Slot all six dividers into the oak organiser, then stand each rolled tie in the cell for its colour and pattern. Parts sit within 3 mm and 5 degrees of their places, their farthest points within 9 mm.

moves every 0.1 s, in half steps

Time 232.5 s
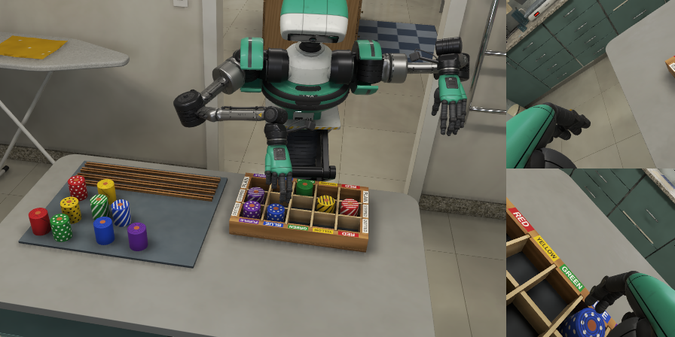C533 R524733577500600500510500400070t515504625i524589625m506589626r490540564l478539559e449703648 L641689609500600500500500600096t515512623i521394624m504394625r487393622l472396602e679683697

R388500494r500500502e436490559
R388500494e444488559
R388498494e450486559
R388500494e455484559
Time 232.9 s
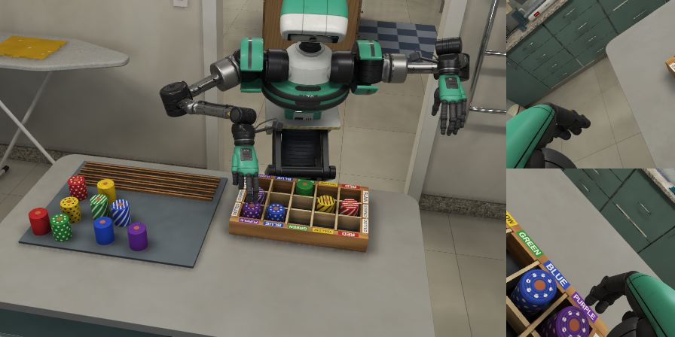C533 R500733576500600501510501401070t515504625i524589625m506589626r490540566l479539559e437700660 L641689609500600500500500600096t515512623i521394624m504394625r487393622l472396602e679683697

R388502494
R388500494
R388500494
R386498493
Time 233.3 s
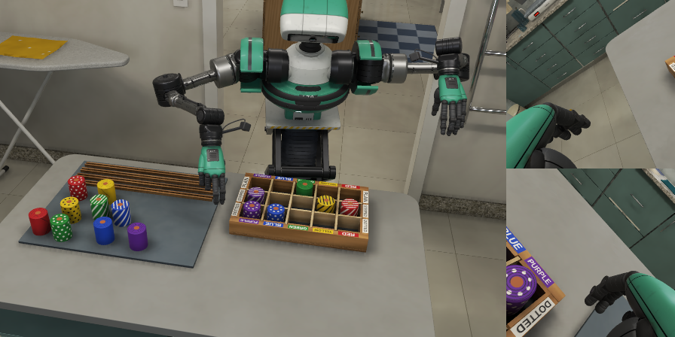C533 R476733574500600501510501401070t515504625i524589625m506589626r490540566l479539559e430697671 L641689609500600500500500600096t515512623i521394624m504394625r487393622l472396602e679683697

R388500494
R388498494
R388500494
R388500494
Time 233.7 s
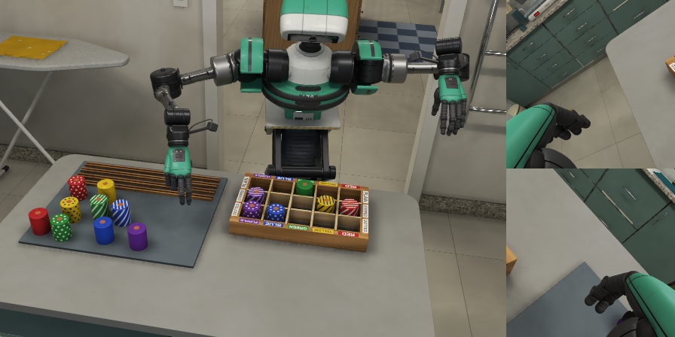C533 R449733573500600501510501400070t515504625i524589625m506589626r490540566l479539559e427695678 L641689609500600500500500600096t515512623i521394624m504394625r487393622l472396602e679683697

R388500494498500499500
R388500494
R388500494e502494494
R390500494
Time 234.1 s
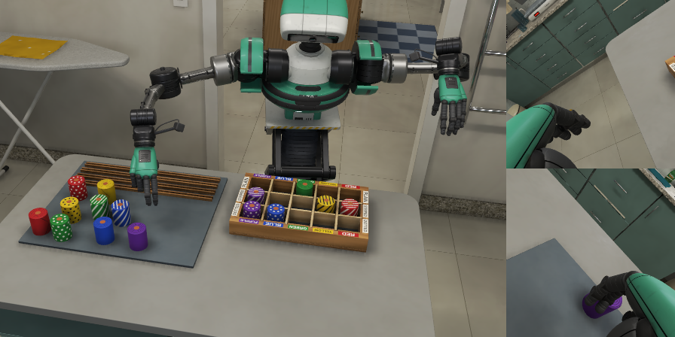C533 R426733571501600500510500401070t515504625i524589625m506589626r490540566l479539559e427695678 L641689609500600500500500600096t515512623i521394624m504394625r487393622l472396602e679683697

R394498494
R407504494
R434518497
R460530499
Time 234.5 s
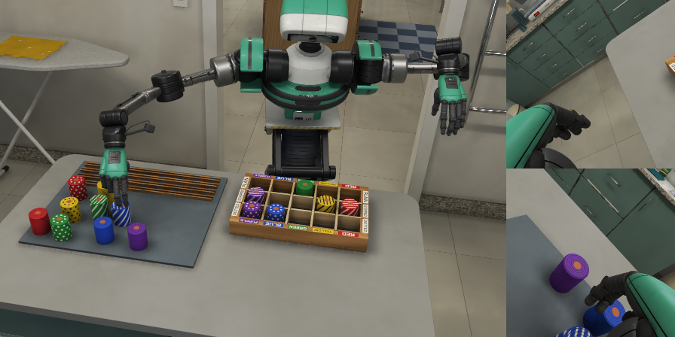C533 R406734570501600500510500401070t515504625i524589625m506589626r490540566l479539559e429695672 L641689609500600500500500600096t515512623i521394624m504394625r487393622l472396602e679683697

R483522501
hold
hold
hold
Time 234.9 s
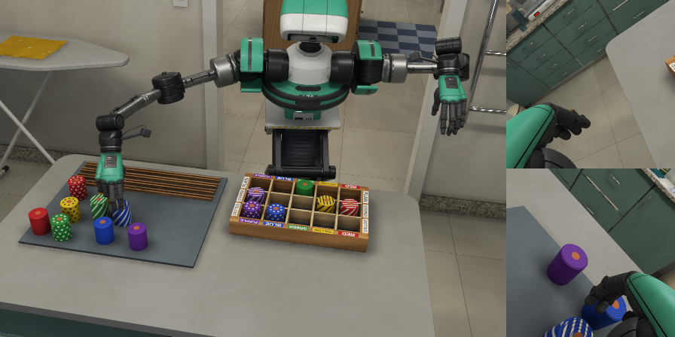C533 R404737570500600500510500400070t515504625i524589625m506589626r490540566l479539559e430696671 L641689609500600500500500600096t515512623i521394624m504394625r487393622l472396602e679683697

R500500500
R498508499t500504500i499495500m500495500
R498524499
R498532499t500504500
